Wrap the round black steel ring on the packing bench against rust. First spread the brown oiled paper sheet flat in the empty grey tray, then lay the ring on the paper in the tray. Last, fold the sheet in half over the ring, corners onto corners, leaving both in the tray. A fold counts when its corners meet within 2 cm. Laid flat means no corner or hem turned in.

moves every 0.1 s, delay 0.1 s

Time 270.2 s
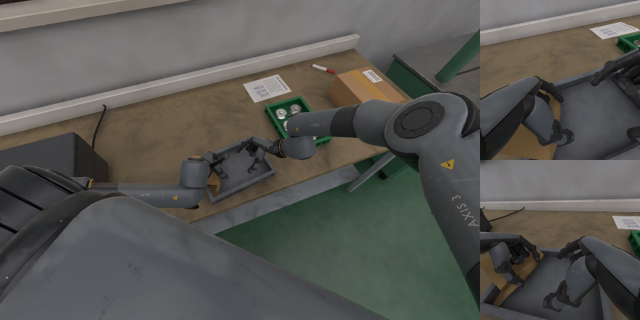C559 R505664345440575471463507593051t517501623i528592625m506544575r487540567e564558290 L482671339545589504547479414037t516491624i527417624m506456575r487460567e396590283

R486517497 Li500500501
R488515495500501501500e496518495
R490514495e498517495
R494510497e499511496
R497504498
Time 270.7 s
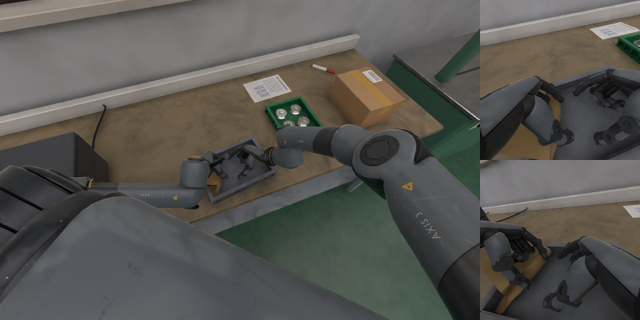C559 R497673343436570470464507593051t517501623i528592625m506544575r487540567e560571287 L482671339545589504547479414037t516491624i527417625m506456575r487460567e396590283

hold
hold
R498501500
R496503499
R494503497e500504499
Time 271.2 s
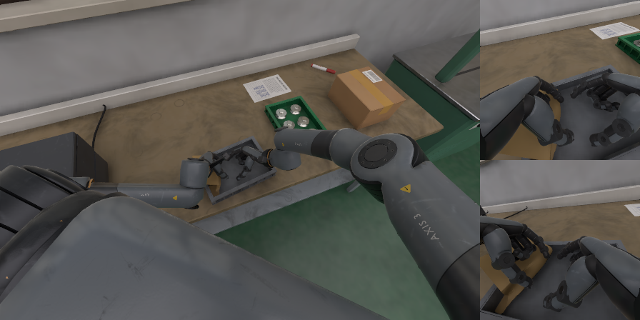C559 R496674343436570470464506593051t517501623i528592625m506544575r487540567e559572286 L482671339545589504547479414037t516491624i527417625m506456575r487460567e396590283

R493502496e503502499
R493501496e502501499
R495500497e501502500 L500499500501500500500
Re501500500 L498493498502499501500
L495485496503498502500
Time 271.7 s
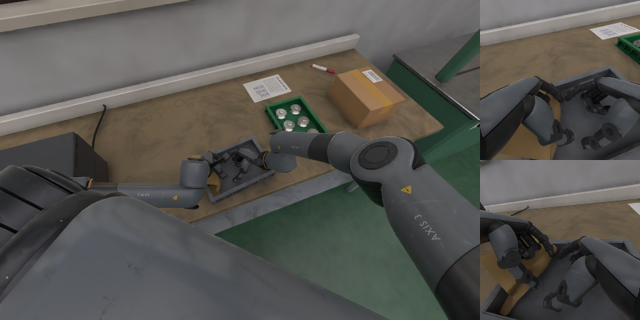C559 R492675341436570470464506593051t517501623i528592625m506544575r487540567e560573286 L482671339545589504547480414037t516491624i527417625m506456575r487460567e396590283

R500500500 L493478495504497503500
L492476494504497504500e492489498
L491476492504498504500e491486499
L489476491504498503500
L488477491504498502500
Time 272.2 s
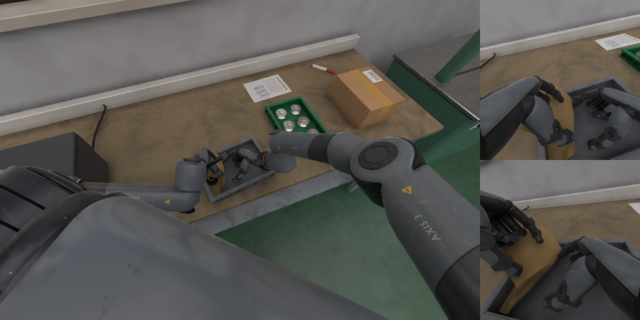C559 R492675341436571470464506593051t517501623i528592625m506544575r487540567e560573286 L478660336540591512552489415037t516490624i527417625m506456575r487460567e392585281

L487479491504498502500
L485481490503498502500
L484482489503498501500
L487486491502499501500
L490490494e495482500
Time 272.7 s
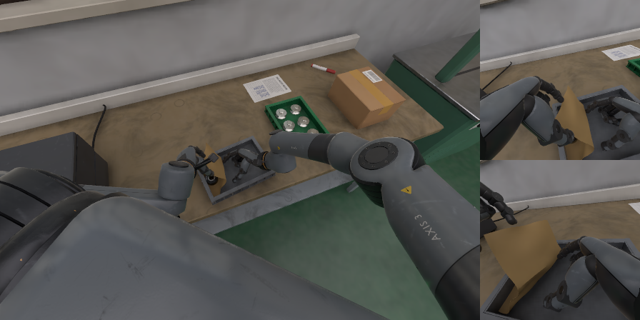C559 R492675341436570470464506593051t517501623i528592625m506544575r487540567e560573286 L470648331536591520555496417037t516490624i527417625m506456575r487460567e385575277

L495495497e497489501
Le499497501
hold
hold
hold
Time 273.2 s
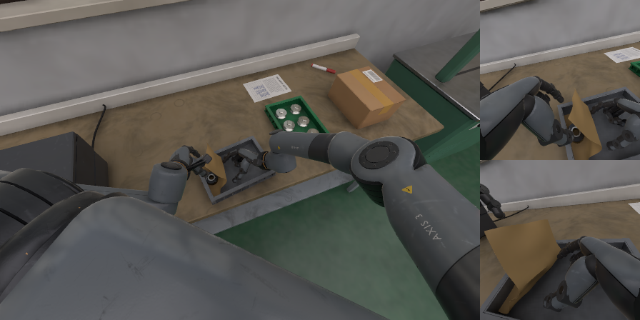C559 R492675341436571470464506593051t517501623i528592625m506544575r487540567e560573286 L467645330535591520555497417037t516490624i527417625m506456575r487460567e384570277

hold
hold
L495505498501499499500t500503500i500497500e499502491
L490511496502499498500t501508500i501492500e496502482
L488516495502500497500t501509500i501491500e496501482
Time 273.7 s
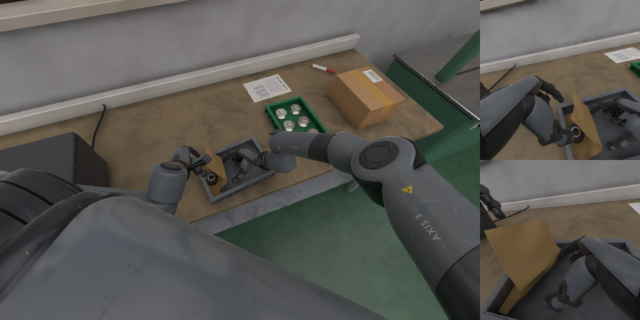C560 R492675341436570470464506593051t517501623i528592625m506544575r487540567e560573286 L466646329536591521556497417038t516491624i527417625m506456575r487460567e383570276

L489518495502500496500t500506500e497503481
L492520497501500497500i500498500e500510480
L496521499501500497500
L499522500502500497500
L501523501
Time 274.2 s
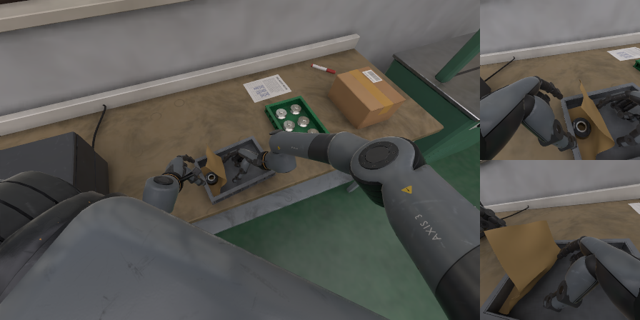C559 R492675341436571470464506593051t517501623i528592625m506544575r487540567e560573286 L462656328541588524556496417051t517500624i528408625m506456575r487460567e383574266

L503522502501500498500
L505519503
L510515505500500500500
L515511508
Ri500499499 L517510509499500502500e513519510
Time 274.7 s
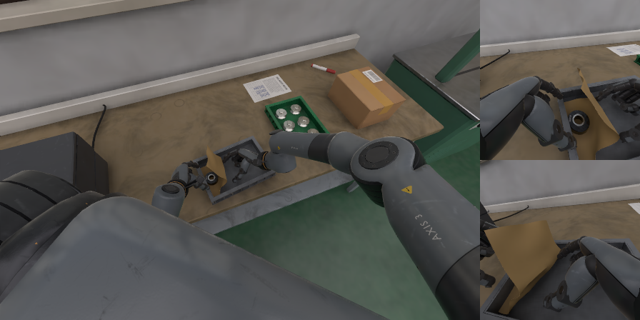C559 R492675341436571470464506593051t517501623i528592625m506544575r487540567e560573286 L464667329543587525556497417051t517500624i528408625m506456575r487460567e387584263

L518510509498500503500e514519512
L518511509498500504500e515521511
Ri500501500 L516511508498500504500
Ri500501501 L513508507498500503500
L510505505499500502500
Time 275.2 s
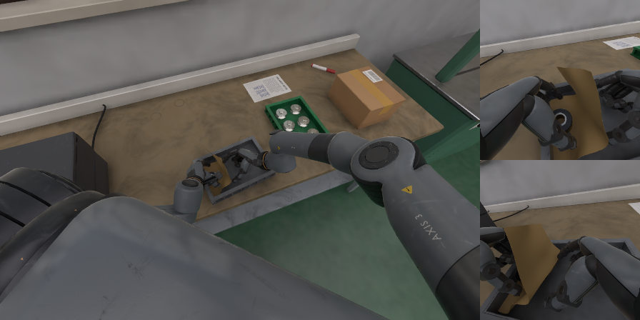C559 R492675341436571470464506593051t517501623i528592624m506544575r487540567e560573286 L473674334538589523556497417051t517500624i528408625m506456575r487460567e395595269

L506502502
L502501500500500501500
L500500500
hold
hold
